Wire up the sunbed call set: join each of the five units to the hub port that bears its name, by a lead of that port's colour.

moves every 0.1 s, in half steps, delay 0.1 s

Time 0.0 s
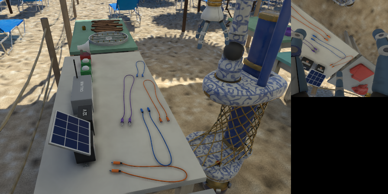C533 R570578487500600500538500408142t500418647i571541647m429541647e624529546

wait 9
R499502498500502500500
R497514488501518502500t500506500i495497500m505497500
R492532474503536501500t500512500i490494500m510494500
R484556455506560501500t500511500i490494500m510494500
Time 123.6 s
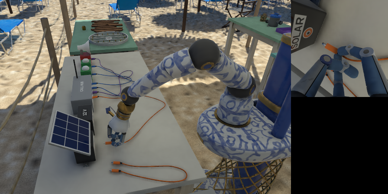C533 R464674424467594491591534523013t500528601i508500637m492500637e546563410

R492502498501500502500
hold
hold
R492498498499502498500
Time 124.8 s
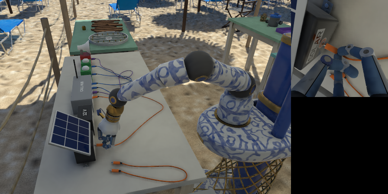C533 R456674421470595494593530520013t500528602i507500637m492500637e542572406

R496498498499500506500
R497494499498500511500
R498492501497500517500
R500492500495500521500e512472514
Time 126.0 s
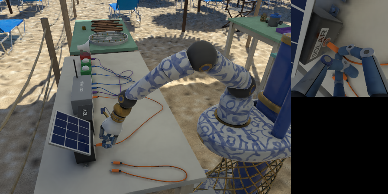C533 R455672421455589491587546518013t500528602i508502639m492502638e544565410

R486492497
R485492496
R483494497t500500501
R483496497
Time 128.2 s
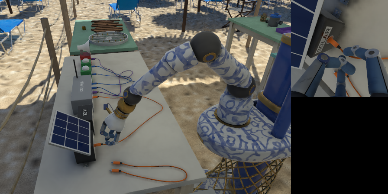C533 R458666421450586490584551517019t500520610i511511639m489512638e548558415

R568480440503518479500t500476512m494500497
R565506418504526473500t500482507i503500498
R548540417504528473500t500490504
R522558439501520480500
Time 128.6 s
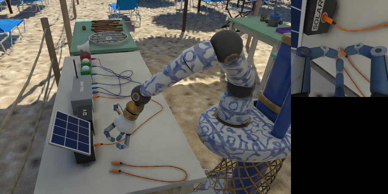C533 R472663411459591496591541507022t500486630i518511634m482511633e560557402

R505554468501510490500t500497501
R499534488
R498514497499500498500
hold
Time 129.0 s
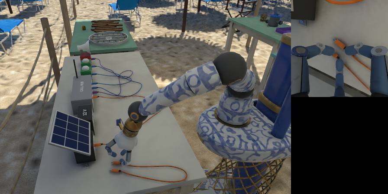C533 R474674403468595501595532498026t500480632i518511633m481511633e560567392

hold
Rt500499501
Rt500513506
Rt500517501
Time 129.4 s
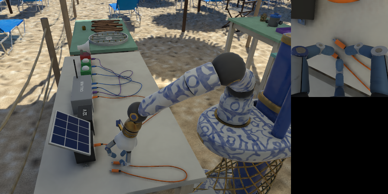C533 R474674402468595500595532498026t500479633i518511633m481511633e560567392

Rt500524490
Rt500526482
Rt500524480
Rt500521478
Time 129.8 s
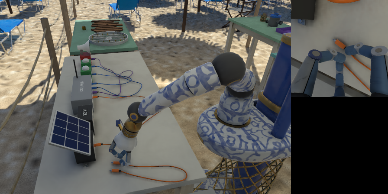C533 R474674402468595500595532498019t500510623i518511633m481511633e559567392

Rt500515482
hold
hold
R502514503502502499500t500501499
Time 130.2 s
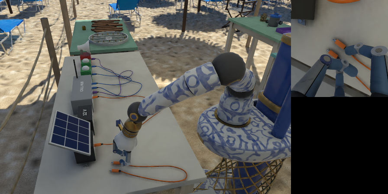C533 R474674402468595500595532498031t500528603i518511633m481511633e559567392

R503526505
R503530505502504499500
R503526505
R498522501e493518493
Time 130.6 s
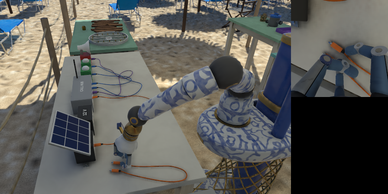C533 R475679403469595502595531496031t500529602i518511633m481511633e558570391

R496516501
R497508499
hold
hold
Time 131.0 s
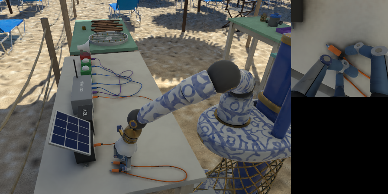C533 R474682404469595502595531496031t500528602i518511633m481511633e557572391

Ri490495503m509494503
hold
Ri490494501m510494501
Ri487492495m513493496
Ri487492493m514492494
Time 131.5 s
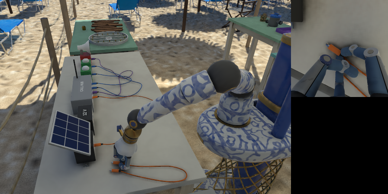C533 R474682404469595502595531496018t500528603i509505636m490505636e557572391

Ri486493492m515493493
Ri485496492m514496492
hold
Rm514499492
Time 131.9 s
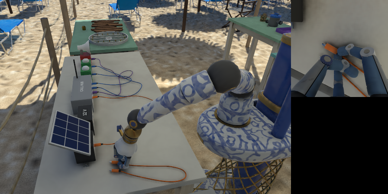C533 R474682404469595502595531496014t500529602i508499636m492500637e557572391

hold
hold
R499478506
R498454518
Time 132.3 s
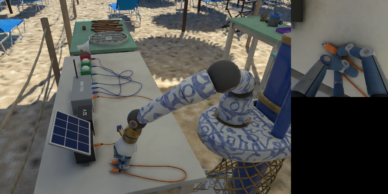C533 R474682404469595502595531496013t500528603i507499636m492500637e557572391

R497438553500496500500
R494436588500492500500
R488452612500490500500
R484474624500488500500
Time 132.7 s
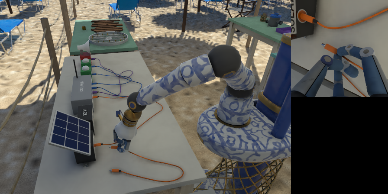C533 R473669417468595500595532500013t500529602i507499636m492500637e557564397

R479492627500486500500
R474500626500486500500e446494577
R469510622500486500500e441510573
R461518618500486500500e439524575
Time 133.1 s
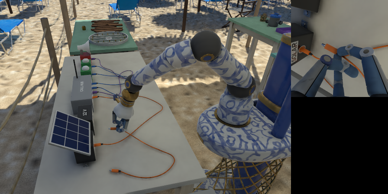C533 R468668443469595497594532509013t500529602i507499636m492500637e547559415

R448524605501488502500e438540568
R439526585501490502500e440552557
R441522549
R453516517
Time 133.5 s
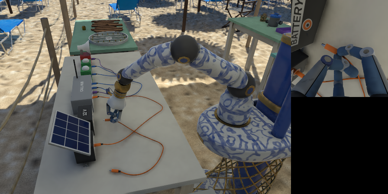C533 R457673464469595494593531517013t500528603i507499636m492500637e534567429

R473508499
hold
hold
hold
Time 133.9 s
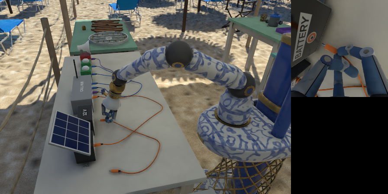C533 R452675465469595494593532517013t500529602i507499636m492500637e530572431

R493498497499500503500
R486496497499502503500
R482496498499502503500
R481496496499502503500
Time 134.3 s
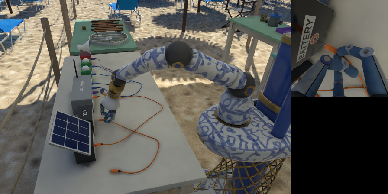C533 R450674464467594494593533517013t500528603i507499636m492500637e530572431

R483498497498502501500
R485498496
R488500496
R491500497
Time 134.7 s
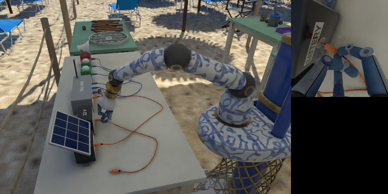C533 R446674463467594494593534516013t500529602i507499636m492500637e528574431

R494498499499500503500
R496496498499500506500
R497494499498500508500
R497494499499500513500
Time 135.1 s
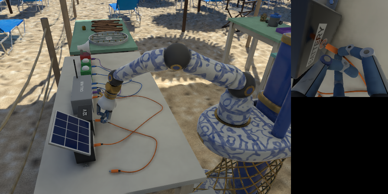C533 R446674463465593494592536515013t500529602i507501637m492501638e528574432

R497492499497500517500
R499490498497500517500
hold
hold
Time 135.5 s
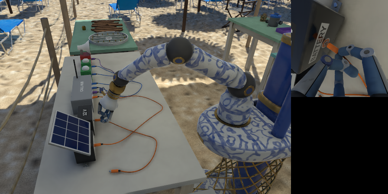C533 R445672463455589492588545514014t500528603i507502638m491503638e530570434

hold
hold
R494496499
R490494499
R487492499
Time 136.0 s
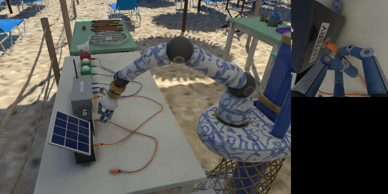C533 R445672463455589492588545514014t500529602i507502638m491503638e531569435

R484492498
R483492497
R482494495i486493489m515493489
R482496495t500500499m515491489
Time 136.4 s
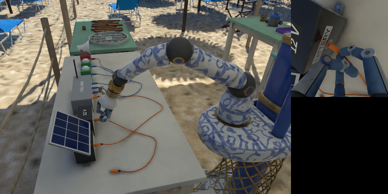C533 R444671463455589492588545515016t500528603i508505638m491506639e530570434

R481496493i485491489
R478498493m514489489
R478498493
R478498493
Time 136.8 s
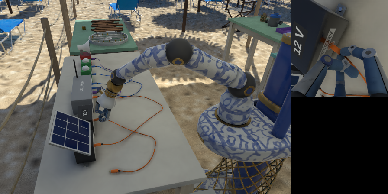C533 R442671463456589492588545514018t500528602i508506639m491508640e530571434

R477498491
hold
hold
hold
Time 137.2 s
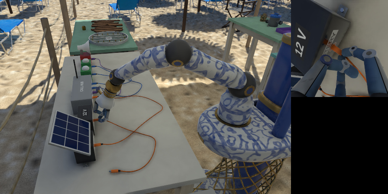C533 R441671463456589492588545514021t500528601i508510639m490511640e529572434

R492498496t500475527i496493492m507492491
R502498499t500464530i501496491m502494489
R507496500t500459524i506498489m496497487
R509490503499500503500t500469510i510502490m491500489
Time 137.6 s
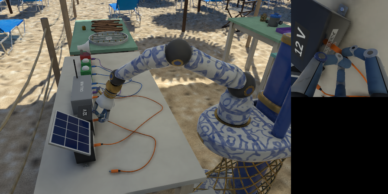C533 R442671463456589492588545515008t500511622i509507636m491509637e529571434

R523488506499500506500t500473508i507504498m493504498
R532478505498500511500t500476505i505504503m495503504
R543472495i502502505m498502505
R547468476t500500501
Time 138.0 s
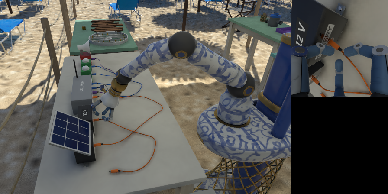C533 R446668464450586491585551514027t500476633i518509630m482509630e534564437

R551468437501500494500t500507499e548458453
R560468402502500489500t500508499
R558476379503502486500
R553486371501502487500t500502500
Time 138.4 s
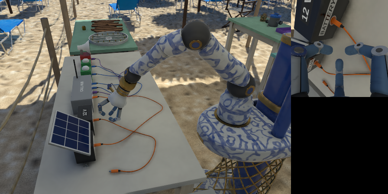C533 R458661452452587492586549514027t500477633i519510633m482510632e544554429

R546496368502502489500
R543502367503500486500
R539512368503500486500
R533524370502502489500
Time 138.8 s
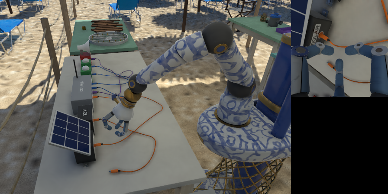C533 R468659424460591494590541514026t500479633i519510633m482510632e556552412

R525542380501502490500
R516554395501500490500
R505554432
R499546467
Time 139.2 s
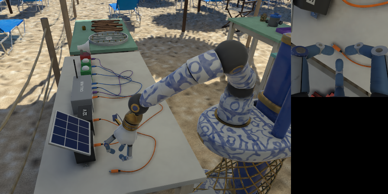C533 R474668399467594496593533514026t500479633i519510633m482510632e561562396

R496526491
hold
hold
hold
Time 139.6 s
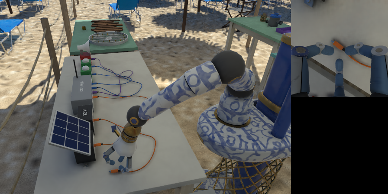C533 R474674394468595496594533514026t500479633i519510633m482510632e559566393

hold
hold
Rt500514505
R500500500t500518501
Rt500524490
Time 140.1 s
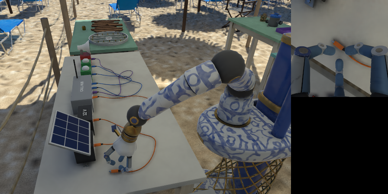C533 R474674394468594495594533514021t500486636i519510633m482510632e559566393

Rt500526482
Rt500524480
Rt500521478
Rt500514482
